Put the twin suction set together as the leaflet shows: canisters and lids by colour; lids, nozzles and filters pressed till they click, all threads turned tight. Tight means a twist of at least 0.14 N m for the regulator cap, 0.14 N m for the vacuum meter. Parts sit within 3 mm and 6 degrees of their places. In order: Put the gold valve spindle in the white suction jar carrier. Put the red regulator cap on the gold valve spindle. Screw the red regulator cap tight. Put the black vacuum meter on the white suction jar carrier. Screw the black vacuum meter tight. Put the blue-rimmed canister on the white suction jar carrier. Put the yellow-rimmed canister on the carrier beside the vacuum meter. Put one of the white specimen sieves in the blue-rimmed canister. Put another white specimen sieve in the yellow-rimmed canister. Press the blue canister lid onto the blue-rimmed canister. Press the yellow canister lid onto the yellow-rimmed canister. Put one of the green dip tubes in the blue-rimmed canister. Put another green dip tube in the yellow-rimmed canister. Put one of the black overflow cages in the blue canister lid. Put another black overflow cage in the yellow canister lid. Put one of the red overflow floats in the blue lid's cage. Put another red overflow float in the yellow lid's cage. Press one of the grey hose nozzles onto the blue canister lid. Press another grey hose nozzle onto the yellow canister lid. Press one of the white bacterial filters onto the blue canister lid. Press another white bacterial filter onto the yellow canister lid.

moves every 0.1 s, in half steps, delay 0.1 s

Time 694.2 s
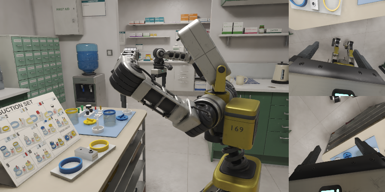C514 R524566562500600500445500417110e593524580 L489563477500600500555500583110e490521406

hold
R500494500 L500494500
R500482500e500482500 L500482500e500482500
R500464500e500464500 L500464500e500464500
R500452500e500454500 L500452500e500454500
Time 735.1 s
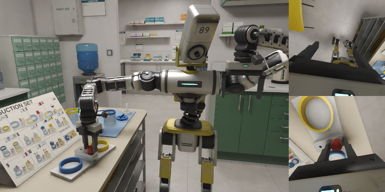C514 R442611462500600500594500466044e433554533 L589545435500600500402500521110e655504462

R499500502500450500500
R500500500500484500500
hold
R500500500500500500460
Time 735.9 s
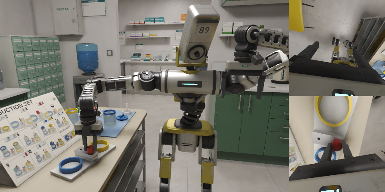C514 R442611462500600500600500498031e433553533 L589545435500600500402500521110e655504462

R500500500500556500500
R500500500500590500500
R500500500500604500500
R500500500500606500500
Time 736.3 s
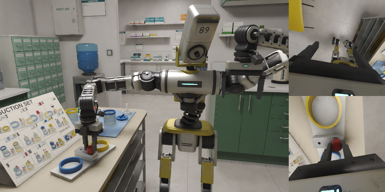C514 R442611462500600500589500454031e433554533 L589545435500600500402500521110e655504462

R500500500500608500500
R500500500500608500500
R500500500500606500500
R500500500500606500500
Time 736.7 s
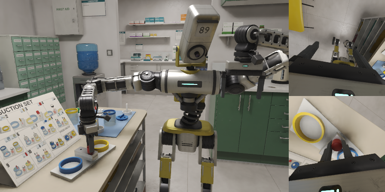C514 R442611462500600500530500405031e433554533 L589545435500600500402500521110e655504462

R500500500500606500500e499494497
R500500500500606500500
R500500500500606500500
R500500500500606500500
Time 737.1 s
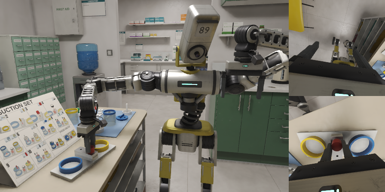C514 R442611462500600500455500411031e433553533 L589545435500600500402500521110e655504462

R500500500500606500500
R500500500500606500500
R500500500500606500500
R500500500500608500500
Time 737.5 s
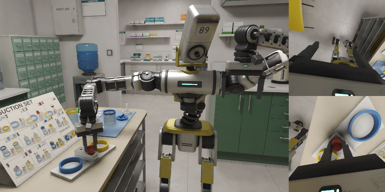C514 R442611462500600500405500468031e433554533 L589545435500600500402500521110e655504462

R500500500500608500500
R500500500500606500500
R500498500500606500500
R500498500500606500500
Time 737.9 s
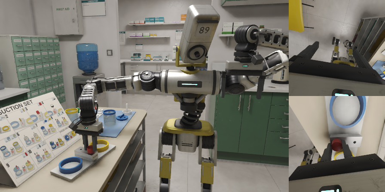C514 R442612462500600500415500553031e433554533 L589545435500600500402500521110e655504462

R500498500500606500500
R500498500500606500500
R500498500500606500500
R500498500500606500500
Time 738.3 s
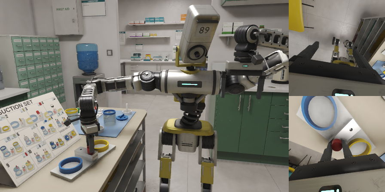C514 R442612462500600500477500597031e433554533 L589545435500600500402500521110e655504462

R500498500500608500500
R500498500500608500500e499494497
R500498500500606500500
R500498500500606500500
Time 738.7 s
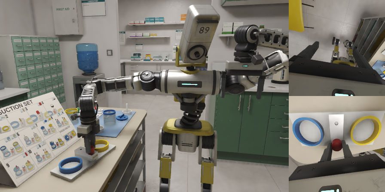C514 R442612462500600500553500585031e433554533 L589545435500600500402500521110e655504462

R500498500500606500500
R500498500500590500500
R500498500500550500500
R500498500500516500500
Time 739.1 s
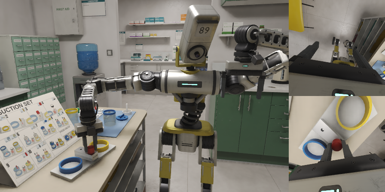C514 R442612462500600500591500542031e433554533 L589545435500600500402500521110e655504462

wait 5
R502496501
hold
hold
R502496501500500500513
hold
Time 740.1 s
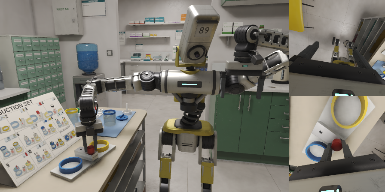C514 R442612462500600500592500539031e433554533 L589545435500600500402500521110e655504462

hold
hold
R498502499500498500500
R500502500500464500500
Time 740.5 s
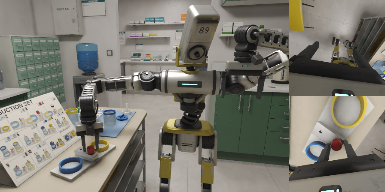C514 R442611462500600500591500542044e433554533 L589545435500600500402500521110e655504462

R500500500500424500500
R500500500500400500500
R500500500500394500500
R500500500500394500500
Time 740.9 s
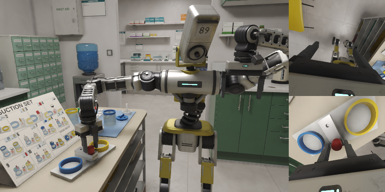C514 R442611462500600500540500592044e433554533 L589545435500600500402500521110e655504462

R500500500500394500500
R500500500500394500500
R500500500500394500500
R500500500500394500500
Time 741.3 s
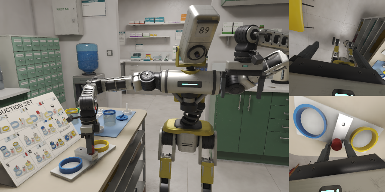C514 R442611462500600500473500596044e433554533 L589545435500600500402500521110e655504462

R500500500500394500500
R500500500500394500500
R500500500500394500500
R500500500500394500500
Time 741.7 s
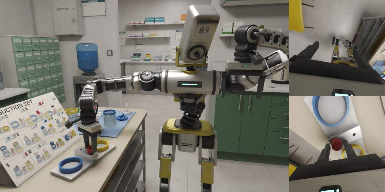C514 R442611462500600500409500541044e433554533 L589545435500600500402500521110e655504462

R500500500500394500500e499494502
R500500500500394500500
R500498500498394499500
R500500500498394499500
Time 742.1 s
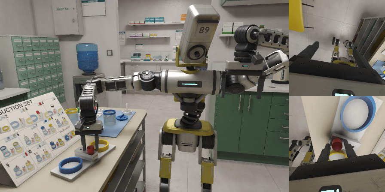C514 R442611462500600500403500474044e433554533 L589545435500600500402500521110e655504462

R500500500500394500500
R500500500500394500500
R500500500500394500500
R500500500500394500500
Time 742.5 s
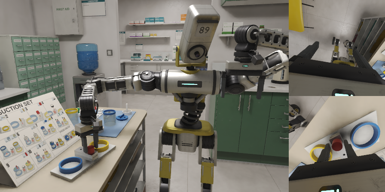C514 R442611462500600500449500414044e433554534 L589545435500600500402500521110e655504461

R500500500500392500500
R500500500500392500500
R500500500500394500500
R500500500500394500500
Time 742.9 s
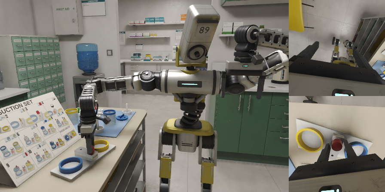C514 R442611462500600500535500406044e433554534 L589545435500600500402500521110e655504461

R500500500500394500500
R500500500500394500500
R500500500500394500500
R500500500500394500500
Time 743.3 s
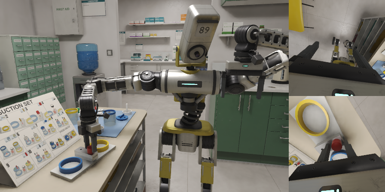C514 R442611462500600500586500449044e433554534 L589545435500600500402500521110e655504462

R500500500500398500500e498492499
R500500500500430500500
R498498499500470500500
hold
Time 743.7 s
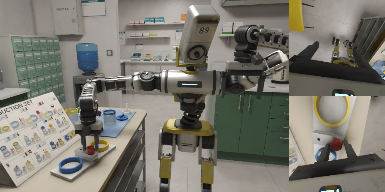C514 R442611462500600500600500498044e433553533 L589545435500600500402500521110e655504462

R500502500500500500460
R502502501500500500460
R502500501500500500490
R502500501500500500490
R502500501500504500490
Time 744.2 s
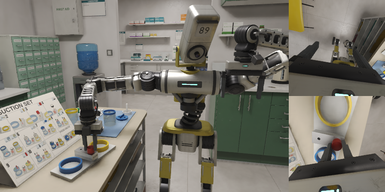C514 R442611462500600500600500498030e433553533 L589545435500600500402500521110e655504462

R502500501500536500500
R502500501500576500500
R502500501500600500500
R502500501500606500500
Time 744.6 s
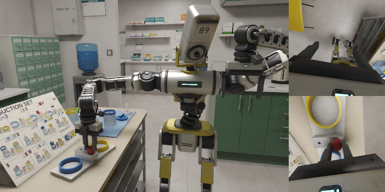C514 R442611462500600500584500446030e433553534 L589545435500600500402500521110e655504462

R502500501500608500500
R502500501500608500500
R502500501502608501500
R502500501502608501500
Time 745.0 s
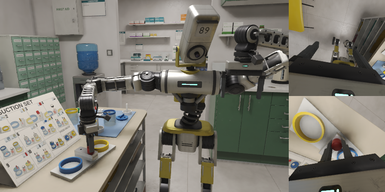C514 R442611462500600500531500405030e433553534 L589545435500600500402500521110e655504462

R502500501501608498500
R502500501501608498500
R502500501500608500500
R502500501500606500500
